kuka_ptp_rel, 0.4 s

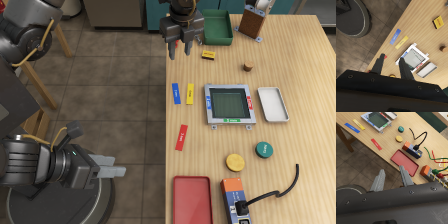R joints 115 -4 -99 113 -49 -22 -65, 449 173 218, 40 59 -70, 90 -11 43, 41. L joints -5 128 1 113 -69 33 92, 364 541 244, 0 -1 -100, 48 88 -1, 40. Torso joints 653. Camera 662 93 767, -32 42 -85, 79 62 1

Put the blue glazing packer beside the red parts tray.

R: PTP_REL {A1 -11.64, A2 -1.25, A3 -0.78, A4 3.03, A5 5.80, A6 -22.74, A7 17.05}
L: PTP_REL {A1 2.16, A2 -4.92, A3 -5.87, A4 2.87, A5 1.50, A6 -6.78, A7 -12.09}
